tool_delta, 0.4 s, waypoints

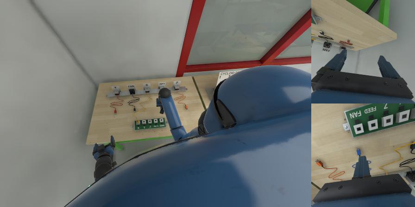R 50 745 408, -3 99 11, -100 -2 -5, 0. L -339 724 133, -40 58 72, -88 0 -48, 94. Base. Camera 867, 0 86 51, 100 0 0

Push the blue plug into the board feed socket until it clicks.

R476484546502524501540 L500500499 B500500500
